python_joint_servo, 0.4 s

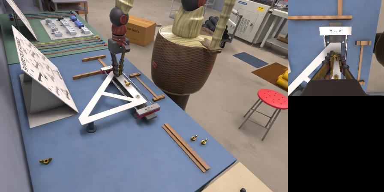R joints -11 10 47 102 -1 22 89, 460 84 89, -1 -1 -100, -97 -22 1, 15. Torso joints 318. Base. Camera 702 879 605, -36 -69 -63, -92 38 11
arm.servo_j([-0.197, 0.171, 0.813, 1.786, -0.019, 0.380, 1.560])
arm.gripper.move(0.015)
torso.move(0.318)
base.move(0.000, 0.000, 0.000)

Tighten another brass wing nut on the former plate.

arm.servo_j([-0.198, 0.172, 0.812, 1.785, -0.022, 0.383, 1.564])
arm.gripper.move(0.026)
